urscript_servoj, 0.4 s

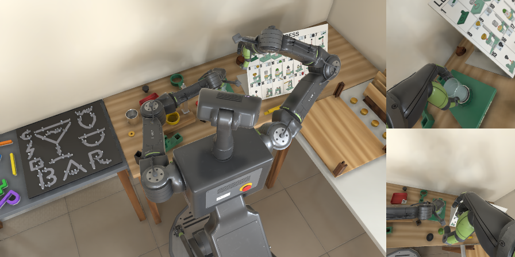R joints 125 62 -63 122 100 -111 87, 338 -235 409, 10 25 -96, 94 -34 1, 35, tips 15 12 111, 15 82 112, 6 43 74, -10 40 66, -21 39 59. L joints 82 -13 -90 69 44 -58 58, 506 -256 92, 13 -12 -98, -80 57 -18, 46, tips 15 -16 124, 24 -77 125, 6 -77 125, -10 -43 56, -22 -42 51. Torso joints 338. Base. Camera -429 274 1309, 52 -21 -83, -41 -91 -3
servoj([2.1885, 1.0752, -1.1016, 2.1332, 1.7500, -1.9352, 1.5150]) # right
rq_move(161) # right
set_thumb([0.015, 0.012, 0.111]) # right
set_index([0.015, 0.082, 0.112]) # right
set_middle([0.006, 0.043, 0.074]) # right
set_ring([-0.010, 0.040, 0.066]) # right
set_little([-0.021, 0.039, 0.059]) # right
servoj([1.4303, -0.2273, -1.5632, 1.1998, 0.7681, -1.0136, 1.0167]) # left
rq_move(132) # left
set_thumb([0.015, -0.016, 0.124]) # left
set_index([0.024, -0.077, 0.125]) # left
set_middle([0.006, -0.077, 0.125]) # left
set_ring([-0.010, -0.043, 0.056]) # left
set_little([-0.022, -0.042, 0.051]) # left
set_torso([0.338])
set_base([0.000, 0.000, 0.0000])

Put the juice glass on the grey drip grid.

set_index([0.015, 0.081, 0.111]) # right
set_ring([-0.010, 0.040, 0.065]) # right
set_little([-0.021, 0.039, 0.060]) # right
servoj([1.4140, -0.2280, -1.5696, 1.1870, 0.7575, -0.9986, 1.0140]) # left
rq_move(172) # left
set_thumb([0.017, -0.038, 0.120]) # left
set_index([0.023, -0.065, 0.124]) # left
set_middle([0.006, -0.067, 0.123]) # left
set_base([0.000, 0.000, 0.0002])
